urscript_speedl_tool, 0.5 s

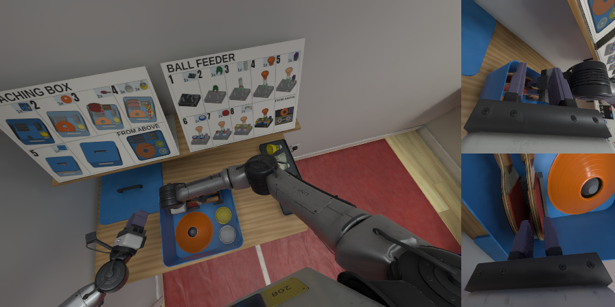R -209 769 94, -1 100 0, 23 0 -97, 19. L -324 636 33, 5 34 94, 74 -64 20, 36. Base. Head -21 67. Camera 1743, 0 92 40, 100 0 0

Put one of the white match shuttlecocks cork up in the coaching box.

speedl(in_tool([0.168, 0.032, -0.107, 0.00, 0.00, 0.42]), a=5) # right
rq_move(204) # right
speedl(in_tool([-0.031, 0.181, 0.034, 0.00, 0.00, 0.00]), a=5) # left
rq_move(157) # left
set_base([0.000, 0.000, 0.000])
set_head([0.00, 0.00])
